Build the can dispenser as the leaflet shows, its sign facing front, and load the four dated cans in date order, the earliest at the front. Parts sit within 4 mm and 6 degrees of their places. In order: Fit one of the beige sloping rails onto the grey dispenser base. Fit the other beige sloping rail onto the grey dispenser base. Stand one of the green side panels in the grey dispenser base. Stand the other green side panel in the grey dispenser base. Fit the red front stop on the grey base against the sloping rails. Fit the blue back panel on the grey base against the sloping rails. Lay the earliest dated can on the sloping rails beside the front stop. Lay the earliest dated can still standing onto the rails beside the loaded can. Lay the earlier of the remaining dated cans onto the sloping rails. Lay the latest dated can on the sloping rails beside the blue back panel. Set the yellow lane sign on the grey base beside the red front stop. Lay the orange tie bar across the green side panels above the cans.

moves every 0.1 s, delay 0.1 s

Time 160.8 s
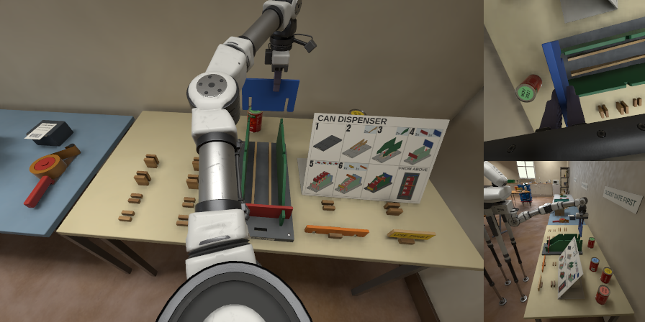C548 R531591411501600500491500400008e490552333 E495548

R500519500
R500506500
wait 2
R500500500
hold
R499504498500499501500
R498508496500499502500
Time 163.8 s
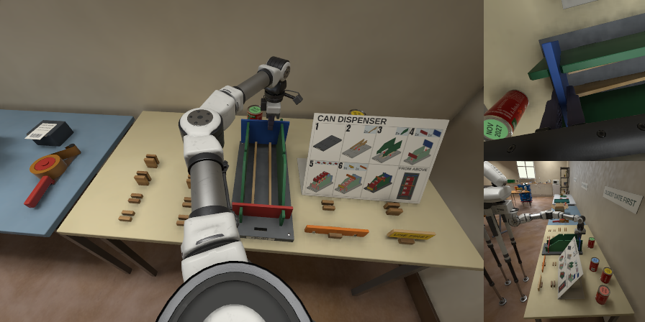C548 R530629410499600499492499400008e481572335 E495548

R500503501500500500540
R500503501500500500540
R500503501500500501540
R500501500500500501540
R500499499501500500540
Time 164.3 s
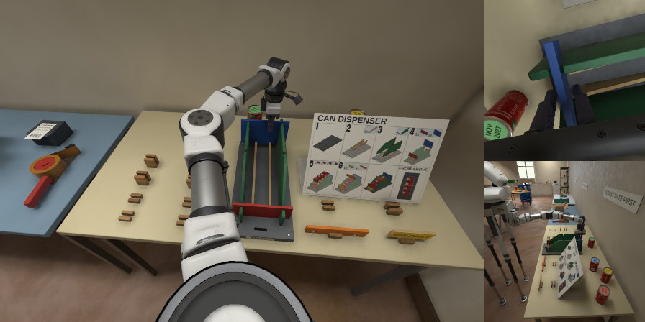C548 R530630410499600499492499400034e481572335 E495548

R500499499501500500540
R500499500500500500529
hold
R500500500
hold
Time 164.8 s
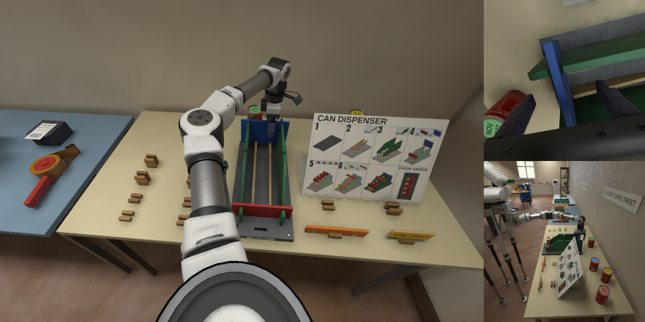C548 R530630410498600499492499400092e481572335 E495548

R500495499
R500484497
R499473490
R498467480
R497466470
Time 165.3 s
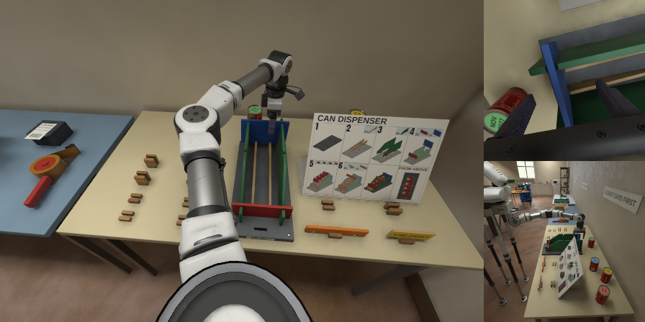C548 R530623407498600500492500400092e479569334 E495548

R497470463
R497478464
R497484470
R498491480
hold
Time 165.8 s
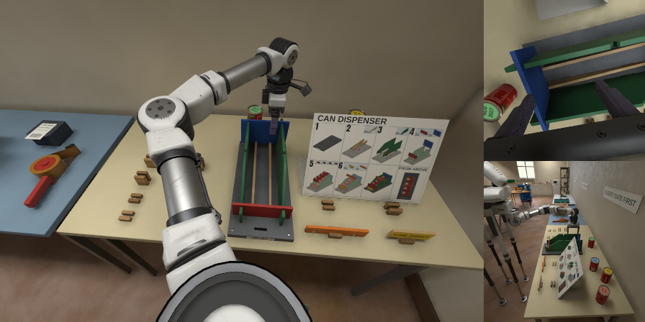C548 R529610391499600500492500400092e466561329 E495548

R500499498
R500500500
hold
hold
B504504499
B510509496
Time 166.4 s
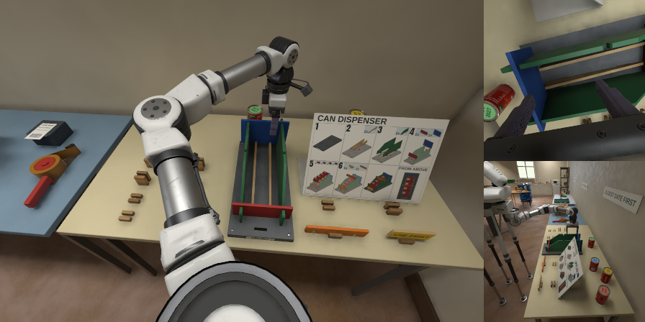C548 R529610390499600500492499400092e465561328 E495548

B519516493
B527522490
B534529487
B540533485
B545537483
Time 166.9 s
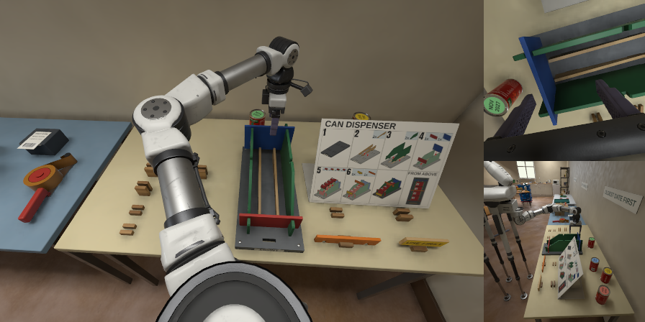C548 R529610390499600500492499400092e465561326 E495548

B549540482
B551542481
B552543481
B551543481
B550542482
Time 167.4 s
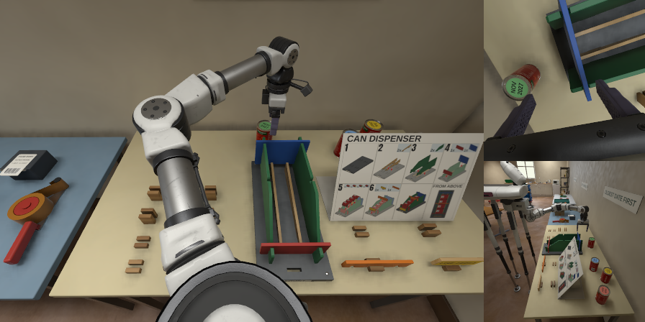C548 R529610390499600500492499400092e466561326 E495548

B547539483
B543535484
B538531485
B531526488
B524520491
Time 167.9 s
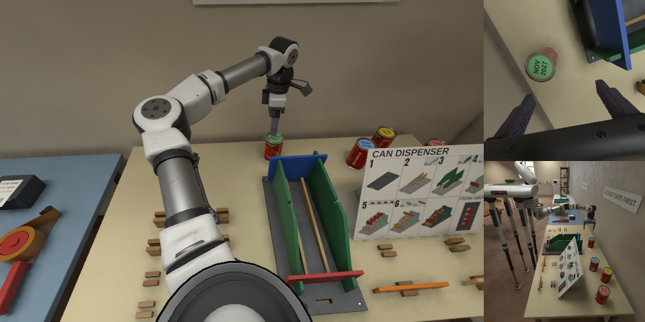C548 R529610390499600499492499400092e466561326 E495548

B516514494
B508507497
hold
hold
hold
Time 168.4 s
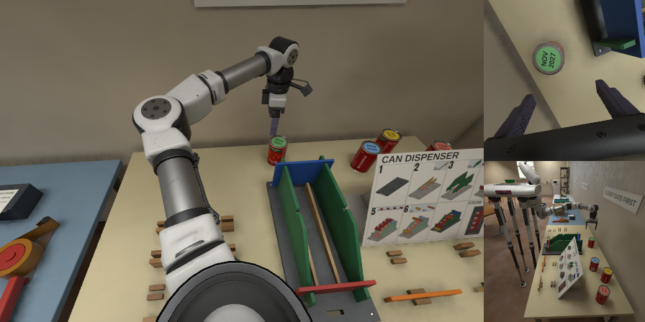C548 R529610390499600499492499400092e465561328 E495548

hold
hold
hold
R500488498
R500474496
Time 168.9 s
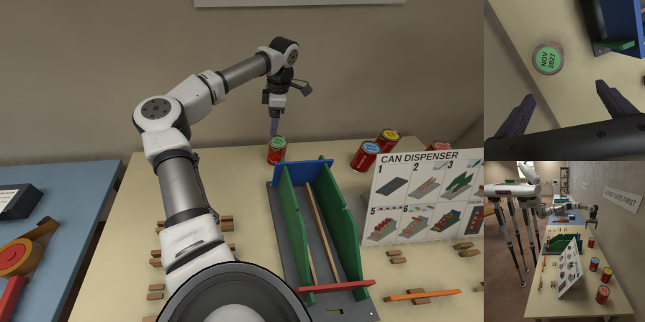C548 R529610390499600499492499400092e465561328 E495548

R501461488
R502457478
R503459467
R503466461
R503476464
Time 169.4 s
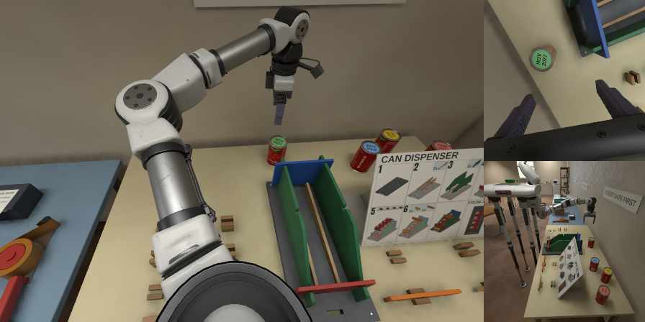C548 R530591380499600500492500400092e463552325 E495548

R503484471
R502492484
hold
hold
R500501500
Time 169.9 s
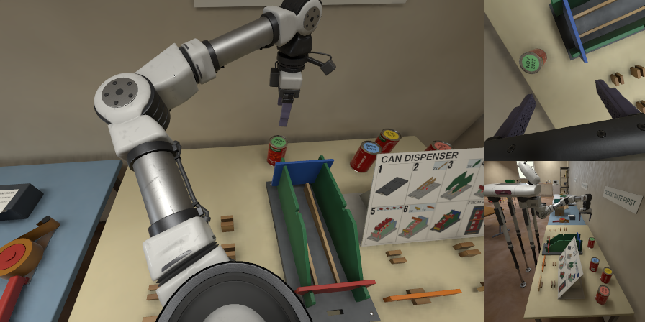C548 R530585370499600500492500400092e458547321 E495548

hold
B500499500
B499497500
R500500500 B498495500
B497492500
B497489500
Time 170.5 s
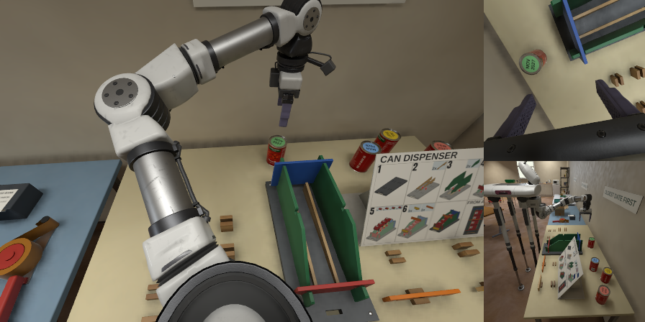C548 R530585370499600500492499400092e459547321 E495548

B496485500
B496483500
B495480500
B494478500
B493475499
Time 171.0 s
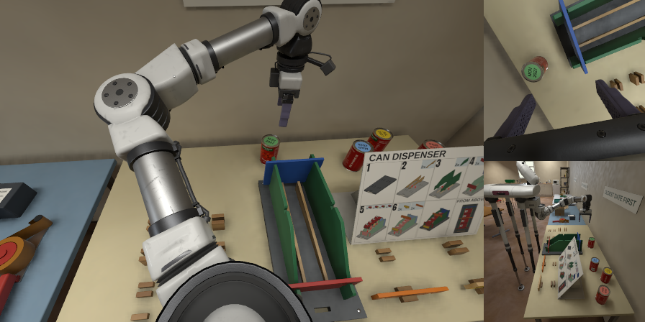C548 R530585370499600500492500400092e458547321 E495548

B492472499
B491470499
B491468500
B491466500
B490463500
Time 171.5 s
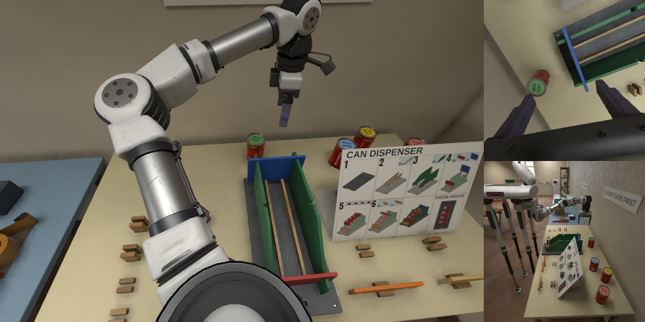C548 R530585370499600500492500400092e458547321 E495548

B489461500
B489459499
B489458499
B488457499
B487456500
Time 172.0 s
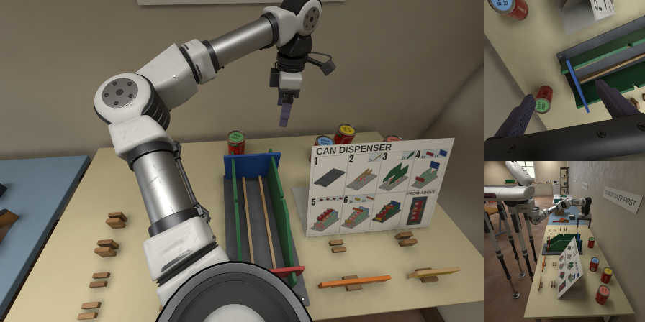C548 R530585370499600500492500400092e458547321 E495548

B487454500
B487453500
B487452499
B487452499
B487451499
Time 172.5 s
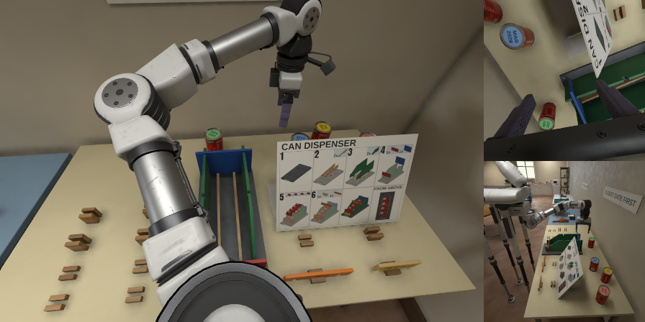C548 R530585370499600500492499400092e458547321 E495548

B487451500
B486450500
B486451500
B486451499
B487451499
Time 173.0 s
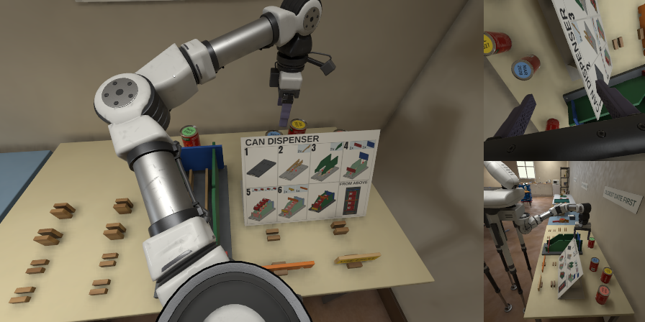C548 R530585370499600500492499400092e458547321 E495548

B487452499
B487453500
B487454500
B487455500
B488456499
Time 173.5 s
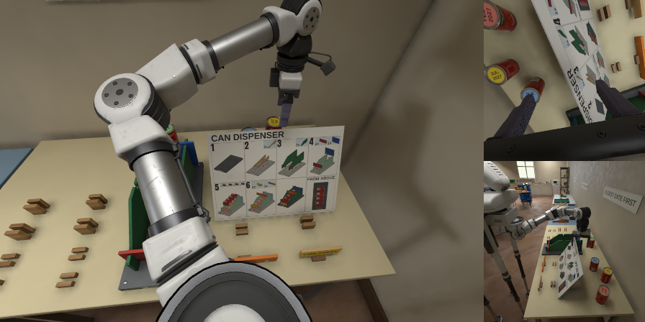C548 R530585370499600500492500400092e458547321 E495548

B488457499
B489459499
B489461500
B490463500
B490465500
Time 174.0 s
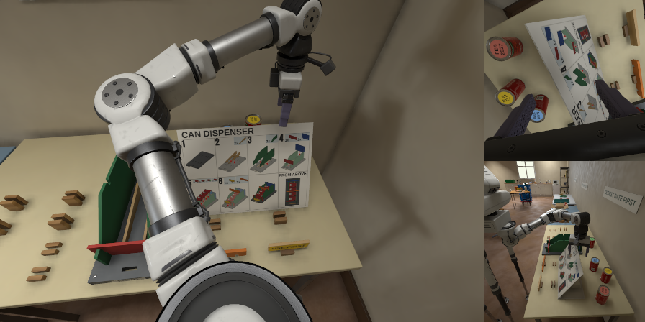C548 R530585370499600500492500400092e460547321 E495548

B491467499
B492469499
B493471500
B493474500
B493476500
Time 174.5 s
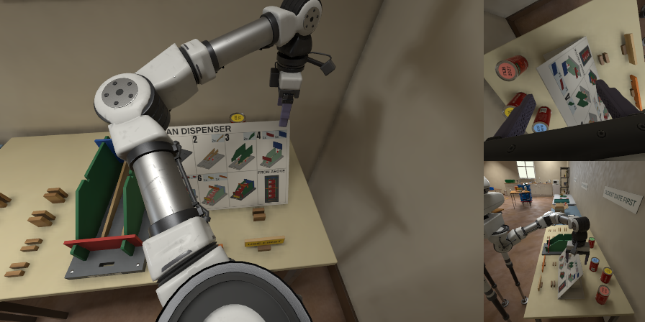C548 R530585370499600500492500400092e458547321 E495548

B494479500
B495482500
B496485500
B497488500
B497491500
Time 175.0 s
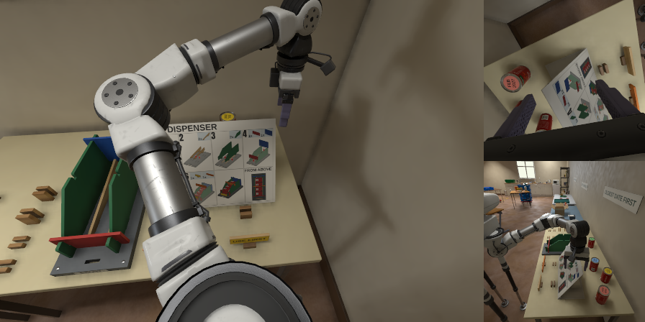C548 R530585370499600500492499400092e458547321 E495548

B498494500
B499496500
hold
hold
hold
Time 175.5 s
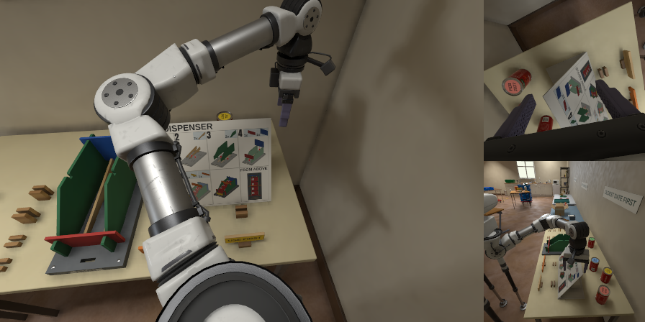C548 R530585370499600500492500400092e458547321 E495548

hold
R500491503503497499500
R500484507505493499500
R500485511509488498500
R500493513511485497500
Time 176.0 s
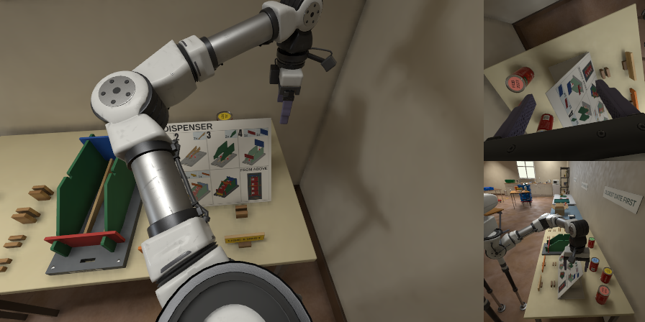C548 R530582371500600503497503400092e458546320 E495548

R500500515512484497500
R500503516512484497500
R500506516512484497500
R499507515512484497500
R499508515512484497500
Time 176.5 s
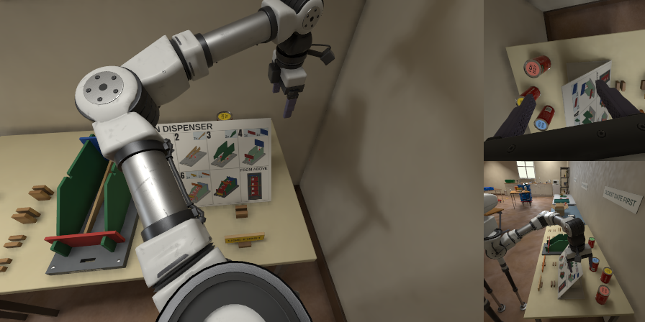C548 R530581378501598521521520404092e456543318 E495548

R498509515512484497500e495509501
R498509515513484497500e496517505
R498510515512483497500e498514505
R499510515512483497500
R499509515512484497500
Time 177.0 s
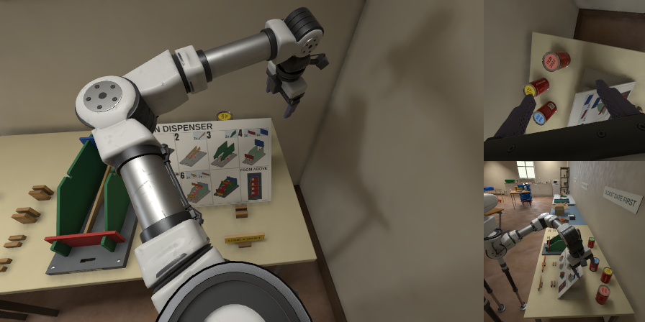C548 R530586386496590543551539423092e454547318 E495548

R498509514513484497500
R497509514513484497500
R498510514512484497500
R498509514512484497500
R498509514512484497500
